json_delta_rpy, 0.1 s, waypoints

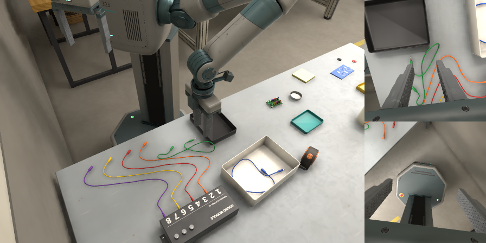R 362 6 331, 0 0 -100, 0 -100 0, 128. L 402 410 111, -3 3 -100, 64 77 1, 45. Camera 973 539 793, -63 -22 -74, -32 95 -1

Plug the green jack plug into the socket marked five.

{"right": {"position": {"x": 0.0, "y": 0.6, "z": -0.3}, "rotation": {"roll": 0.1, "pitch": 0.0, "yaw": 0.0}}, "left": {"position": {"x": -3.9, "y": -42.7, "z": -45.9}, "rotation": {"roll": -0.8, "pitch": 0.1, "yaw": 0.0}}}
